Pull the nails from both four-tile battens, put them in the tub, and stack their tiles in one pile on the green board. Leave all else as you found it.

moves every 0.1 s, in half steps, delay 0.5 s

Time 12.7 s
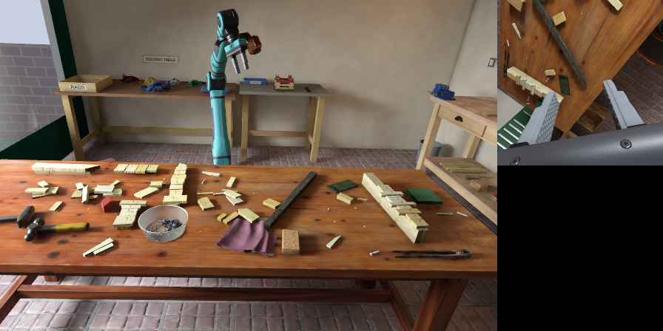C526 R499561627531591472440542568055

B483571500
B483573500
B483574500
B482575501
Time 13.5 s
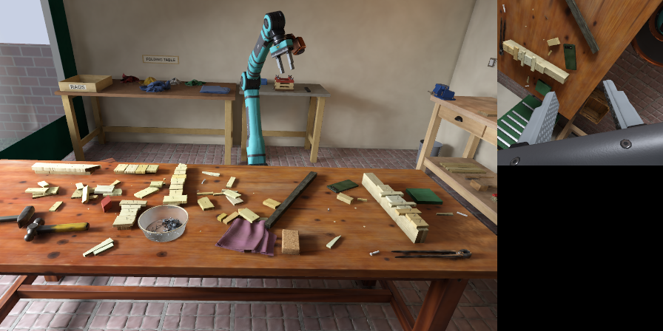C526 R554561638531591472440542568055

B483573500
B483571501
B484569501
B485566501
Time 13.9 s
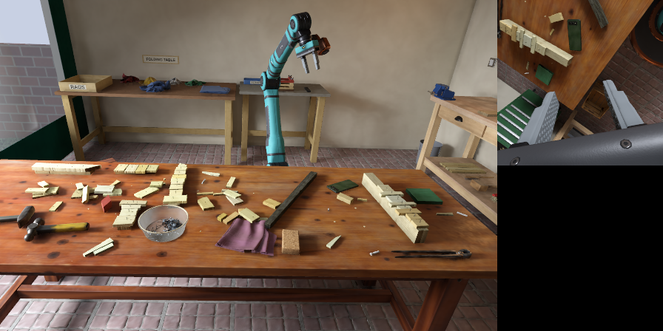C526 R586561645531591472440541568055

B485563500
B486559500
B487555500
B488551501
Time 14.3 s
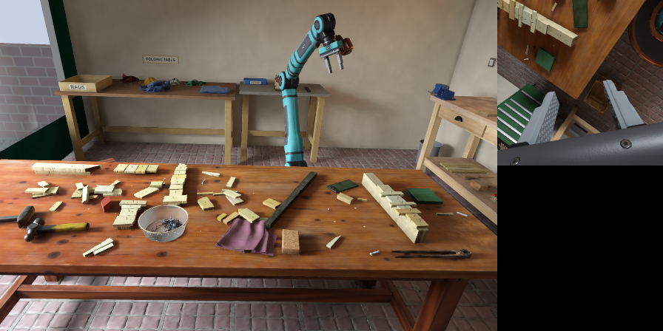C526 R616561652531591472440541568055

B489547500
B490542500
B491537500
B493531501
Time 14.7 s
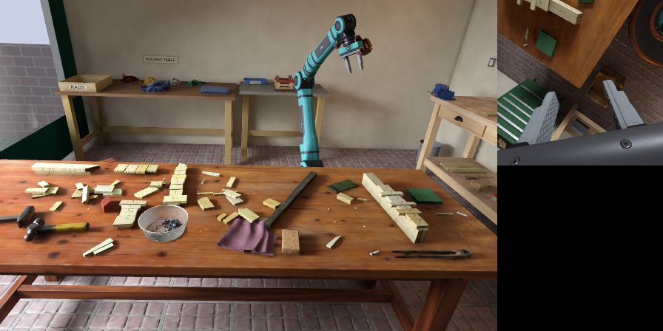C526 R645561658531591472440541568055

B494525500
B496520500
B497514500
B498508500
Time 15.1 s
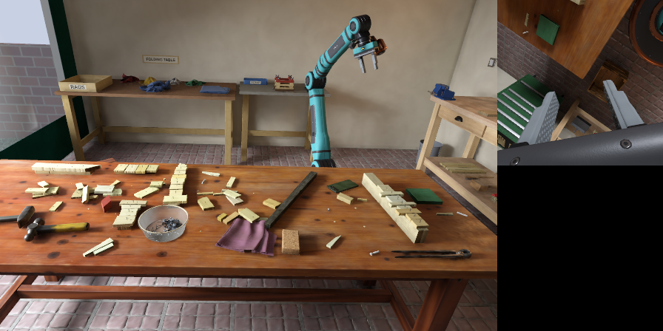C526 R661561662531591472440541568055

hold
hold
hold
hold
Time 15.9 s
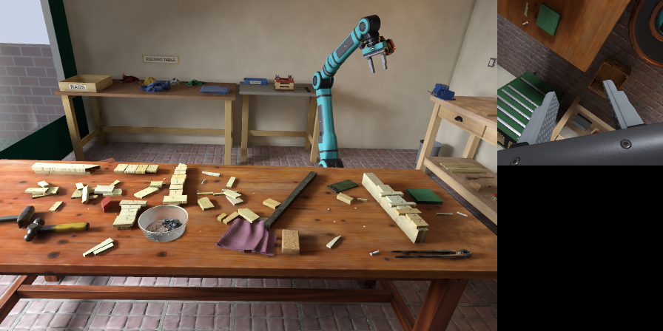C526 R672561665531591472440541568055

R469574329509520509500
R466576325509520509500
R464576325509522509500
R464578325507522509500
R464578325507522509500
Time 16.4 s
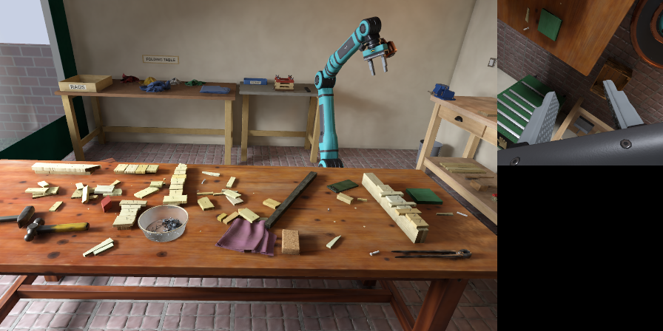C526 R670564656529592472441540571055

R466576325507522507500
R466576325509520507500
R467576327509520507500
R467576327509520507500
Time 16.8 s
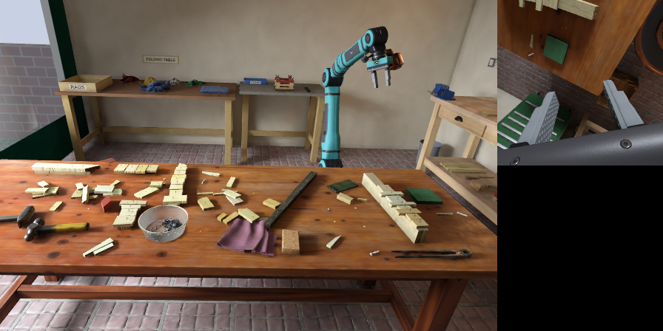C526 R666576629522594475448534579055

R467574329509522507500
R467574329509522507500
R467574329509522507500
R467574329509520505500
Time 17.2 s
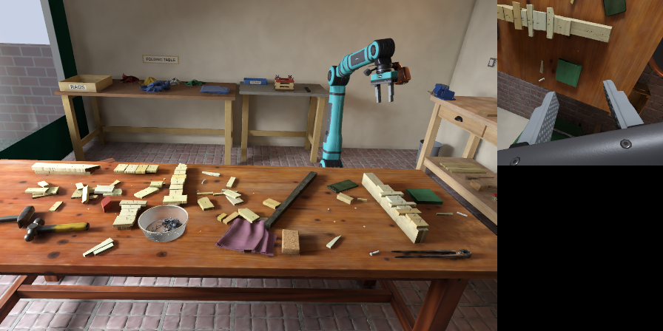C526 R660588602516596477456528586055

R469574329509520505500
R469576329509520505500
R469576329509520505500
R467576329509520505500
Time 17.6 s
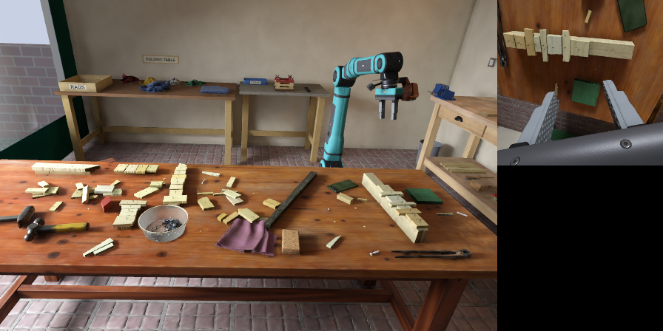C526 R655601572510598482467520592055

R467574329511520505500
R467574329511520505500
R469574329510522503500
R469574331508522503500
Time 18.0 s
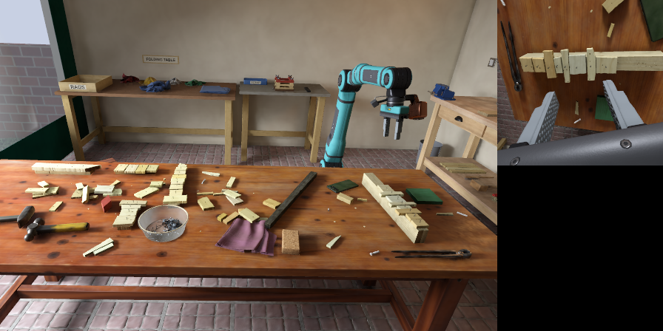C526 R650612548506599486475515596055

R470574335508520503500
R470570341508518503500
R475564358508516501500
R478552382508514501500
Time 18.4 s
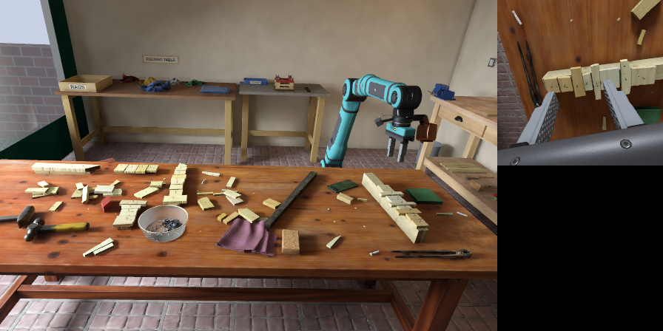C526 R645623521502600491485509599055

R485538415506512501500
R488524443
R494512469
hold
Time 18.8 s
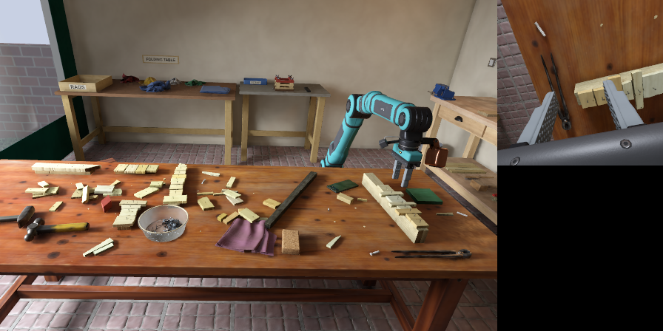C526 R641635495501600497496503600055

hold
hold
hold
hold
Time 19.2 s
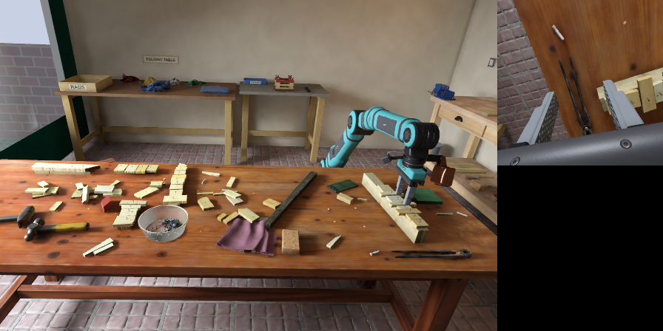C526 R638641481500600500502500600055

hold
R501496504
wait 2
R521546489500498500496
R541598472500498500494
R557642462500496500500
R561656459
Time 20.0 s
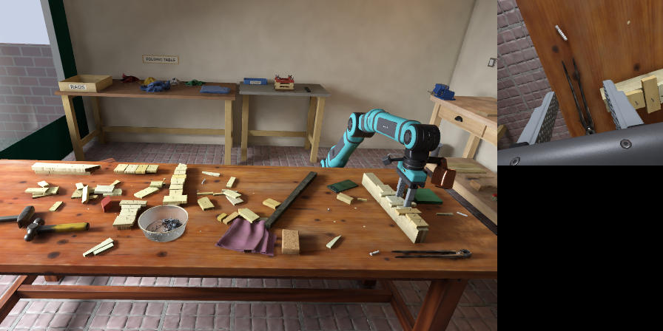C526 R638642480500600500503500600055

R554652466498496500500
R541644474
R526636484
R515624492
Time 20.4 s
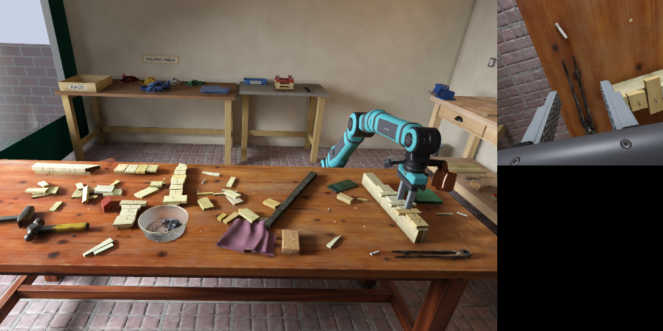C526 R640647478500600500502500600049

R508604499
R502584502
R500558502
R500536502500498500475
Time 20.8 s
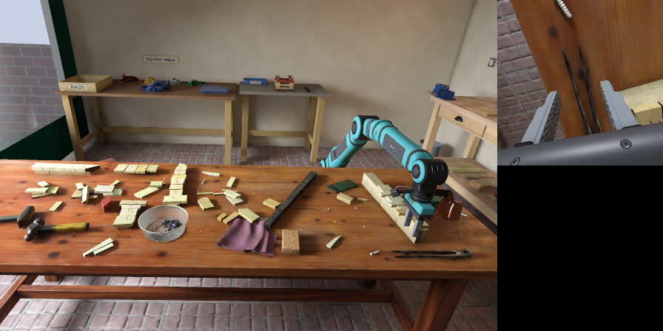C526 R649674472500600500500500600049

R500518502
hold
hold
hold
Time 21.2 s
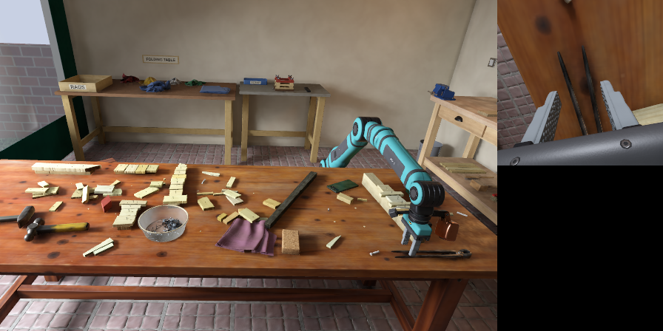C526 R651689471500600500500500600049

hold
R500464500500500482500
R502428500501500466500
R504390499501502447500
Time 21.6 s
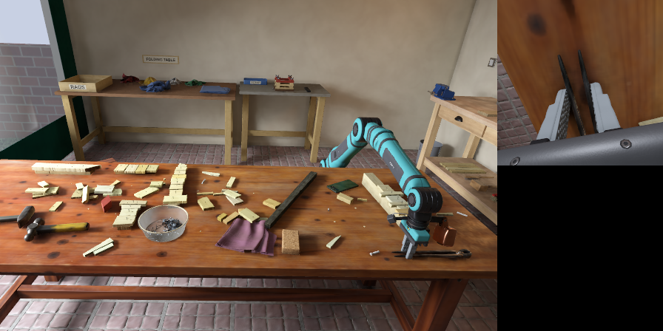C526 R651694471500600500499500600026

R506372501500502439500
R510368503499500434500
R511370505499500432500
R511378505499500434500
R509388507500500443500
R507402507500500472500
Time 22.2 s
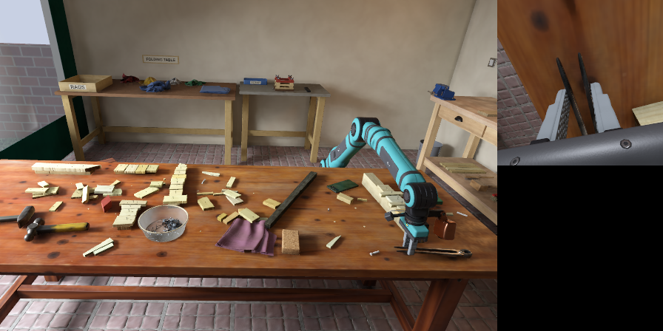C526 R651684471517599500500500600027

R503412510501500504500
R504418512500500530500
R502424514500500542490
R500428516498500549490
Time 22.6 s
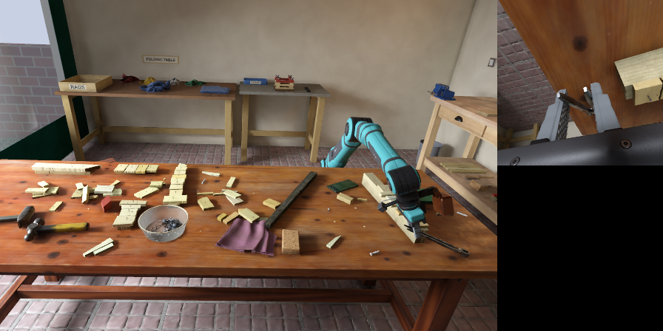C526 R653668471546589500500500600027

R500432518498500549490
R501434520499500551500
R499438524501500552500
R500444528501500554500
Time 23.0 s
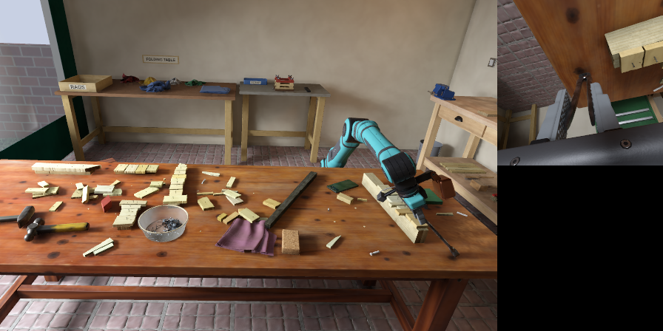C526 R654653472549587500500500600026

R501450534499500555500
R501458540499500553500
R500466548498498549500
R492476560499496534500
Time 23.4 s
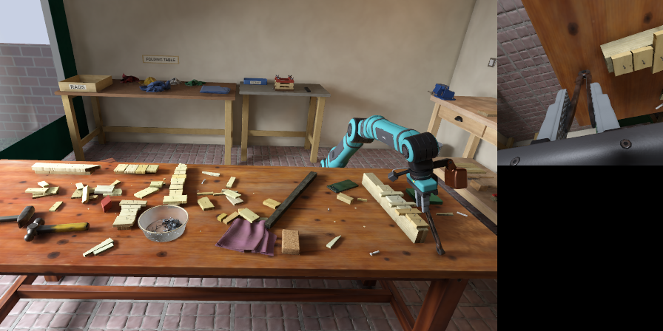C526 R654644474528596500500500600026

R485486571500490518500
R473488584501486506500
R468490593500484500500
R465492598500482500500
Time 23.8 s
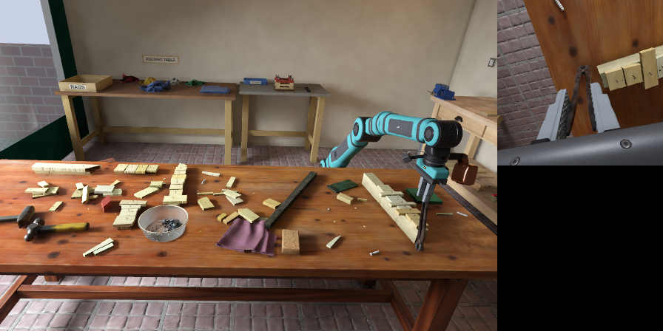C526 R654636479495600500500500600026

R465494602500482500500
R465494602500482500500
R467494597500482500500
R472494589500484500500
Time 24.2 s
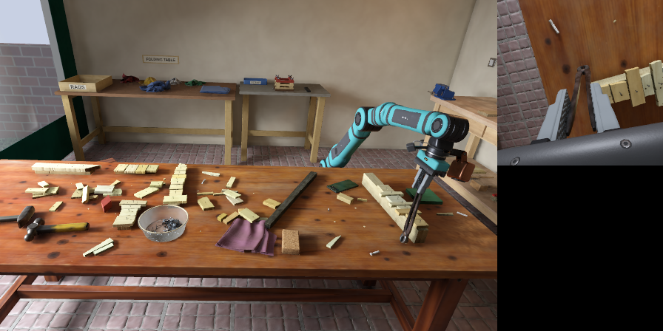C526 R652634488483599499496500600026

R474494578500486500500
R480494561500490500500
R486494544500492500500
R492494527
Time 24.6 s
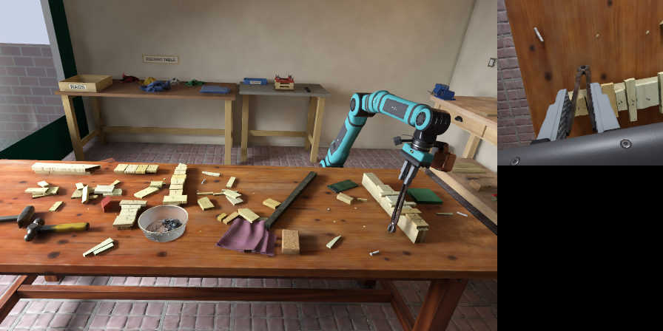C526 R646634503483599497486500599026

R496496515
hold
hold
hold
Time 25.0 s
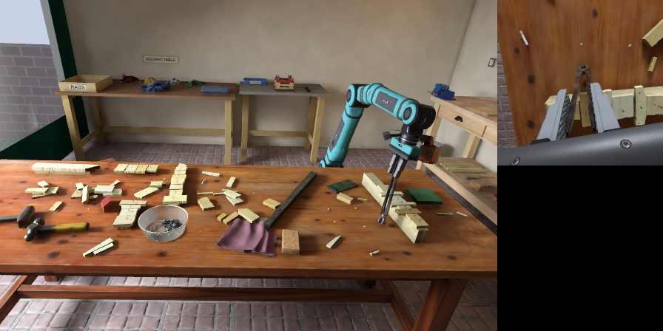C526 R642634515483598496478500598026

hold
R492508499501500496500
R486520498503498492500
R485528496
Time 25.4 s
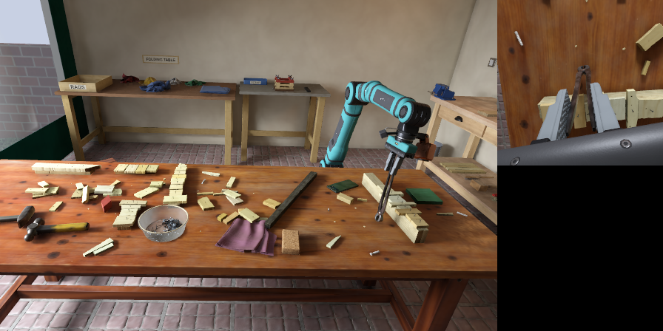C526 R641634518483598496476500597026

R492524499501500496508
R496516501
R500516502
R502524500500500502500
R504532501501500504500
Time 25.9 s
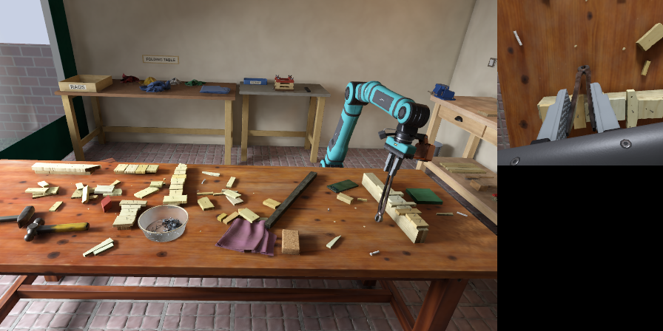C526 R640635518485599496476500597026

R506542503499500506500
R506550503499500506510
R506540503500500500506
R506526503503500494540
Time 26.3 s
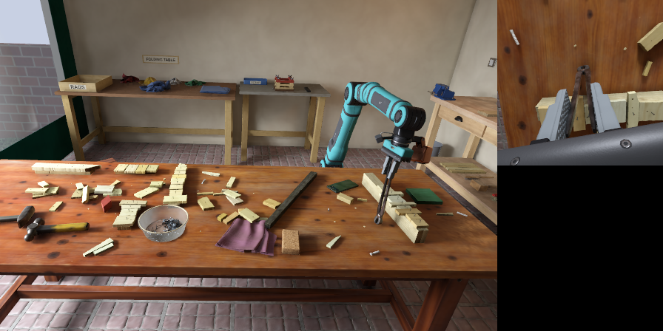C526 R639638518487599497476500597027

R503510510515500494537
R499508510528500500540
R499508506541500507540
R500508500548500510526
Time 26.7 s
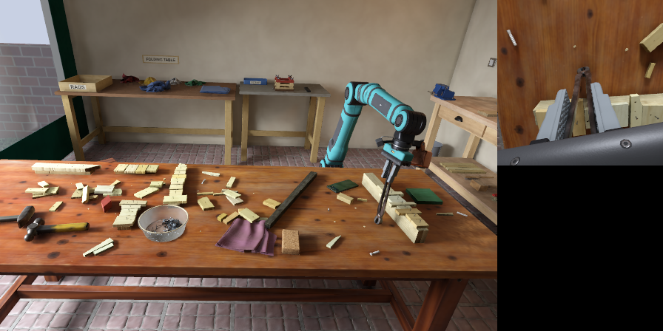C526 R640642518484599496476500597028

R503512492550500511500
R504516485548500512500
R504526485538500511500
R503532490527500508500
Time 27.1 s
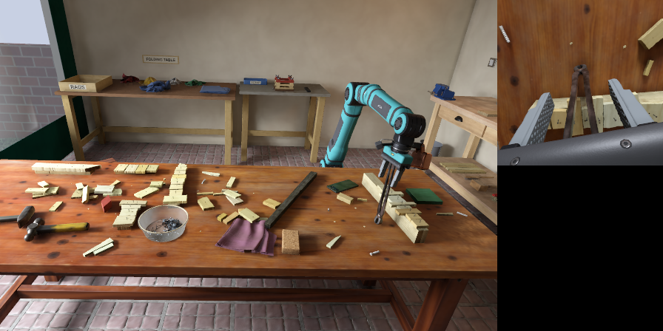C526 R641644519486599504476493597084

R500536498
hold
hold
R495532507506500501500
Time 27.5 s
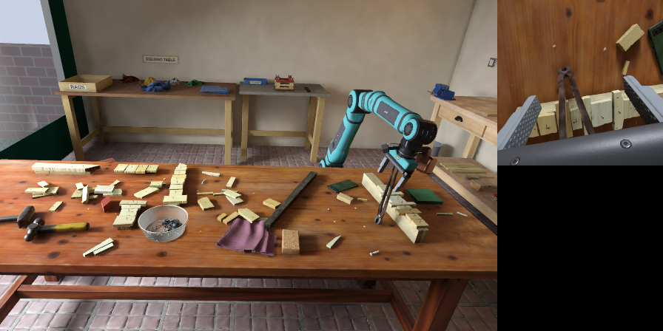C526 R641643517481595526477470592100

R493526509500500500500
R494520515492500499500
R491518523486500498500
R492516527483500496500
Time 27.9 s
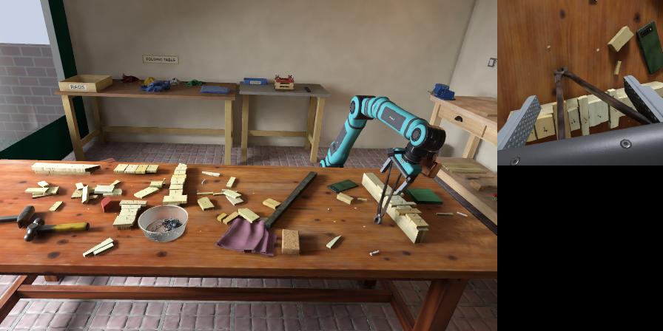C526 R642643516480592532478464590101

R493516523488500498500
hold
hold
hold
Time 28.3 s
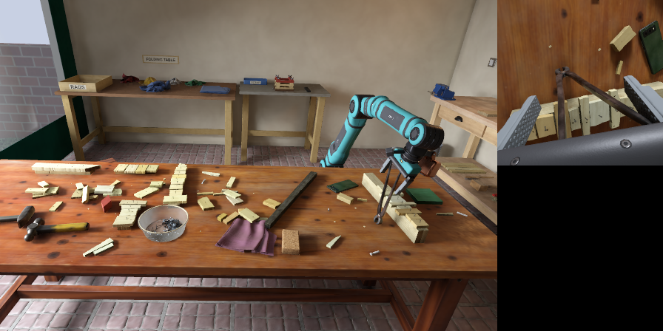C526 R642643516481594529477467592101

hold
R497508506
R497502508502500502509
R495500509
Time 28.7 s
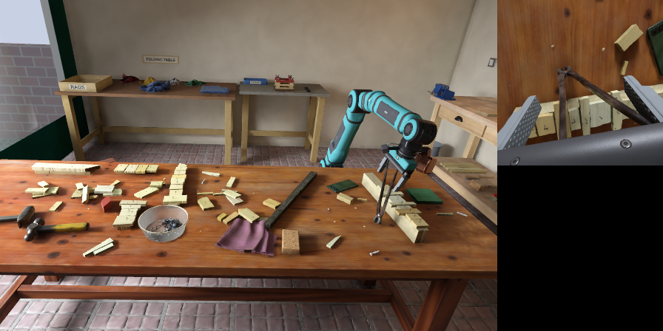C526 R641643519483596522476475594101

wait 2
R498502502500494500500
R494502497498470498500
R488504489494442497500
R487506482487418494500
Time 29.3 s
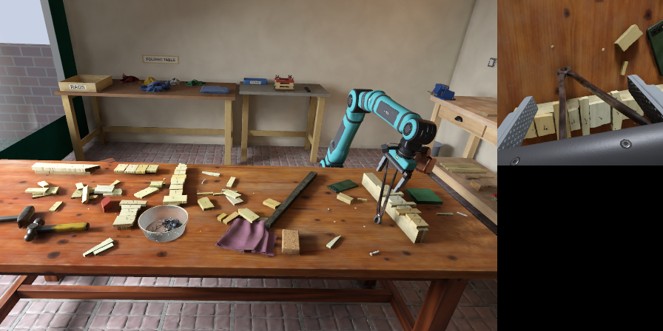C526 R641643519483596522476475594109

R491506475483406490500
R496508472480406487500
R502506473482414484500
R504506481486438486500
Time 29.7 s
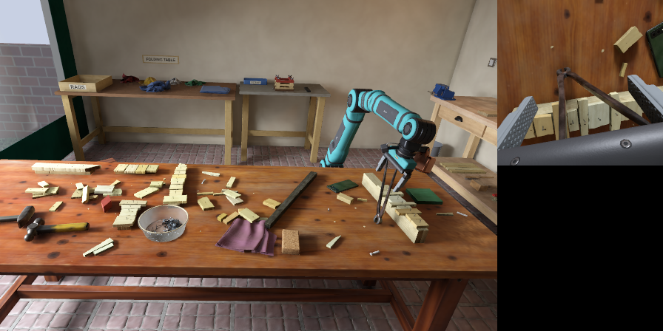C526 R640643519482596521473475593109

R503504490493462491460
R501504496496482497460
R500502500498494500460
R500502502500498500460
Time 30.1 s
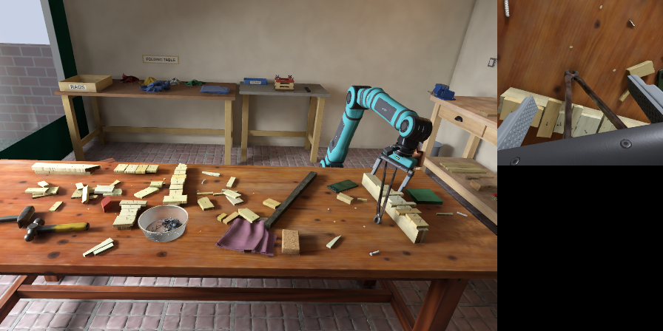C526 R639644516481598505434484573109

R500502502500500500500
hold
R498502502500504500500
R499500506498524500500
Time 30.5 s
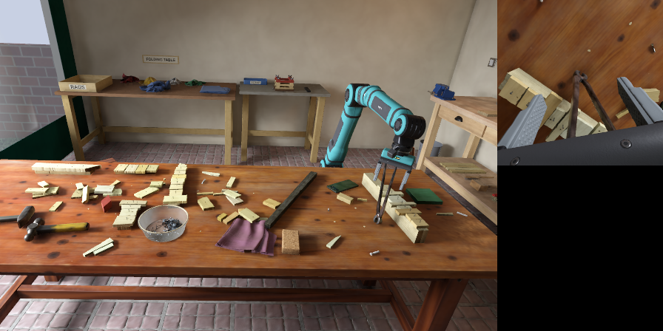C526 R639644513487599494416492553065

R501498508498548502500
R504498512499574504500
R508498511501590504500
R509498509501598506500
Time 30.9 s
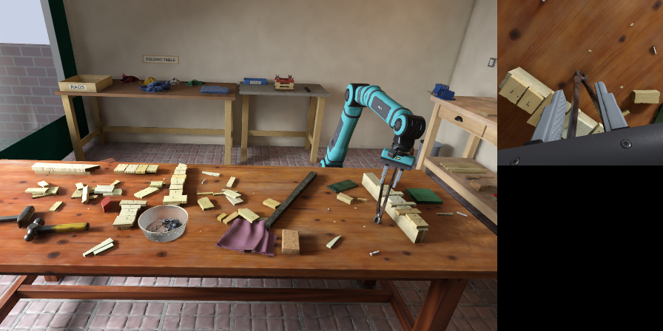C526 R640644513487599494415492553036

R511498505503596506500
R510498499503572504500
R508498497502542502488
R503498496
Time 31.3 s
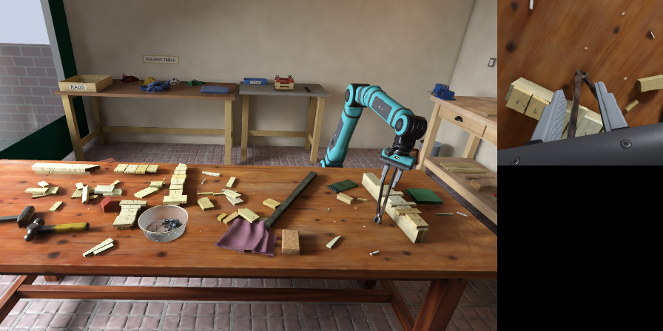C526 R640644514485599497431492572036

R502498500500506500500
hold
R500498502500500500476
hold
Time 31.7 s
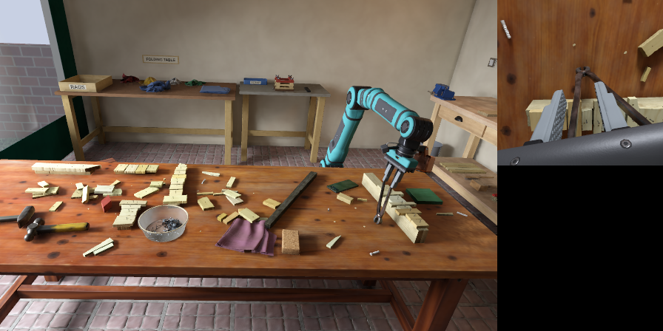C526 R641644514484598506473490596036

hold
hold
hold
hold
